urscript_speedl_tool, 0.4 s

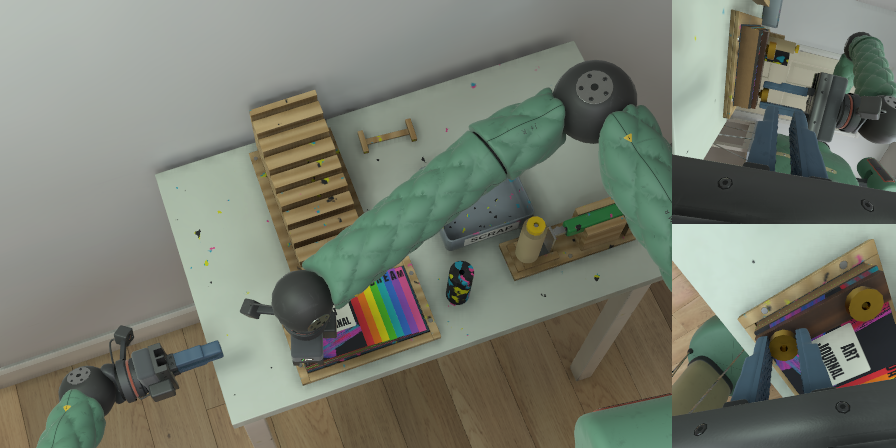R -100 1643 524, 0 100 0, -3 0 100, 23. L -252 1625 510, 94 0 33, 0 -100 0, 12. Base. Camera 1708, -3 91 41, 100 4 0

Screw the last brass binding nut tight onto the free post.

speedl(in_tool([0.001, 0.002, 0.000, -0.01, -0.01, 2.08]), a=5) # right
rq_move(255) # right
speedl(in_tool([0.000, 0.000, 0.000, 0.00, 0.00, 0.00]), a=5) # left
rq_move(226) # left
set_base([0.000, 0.000, 0.000])
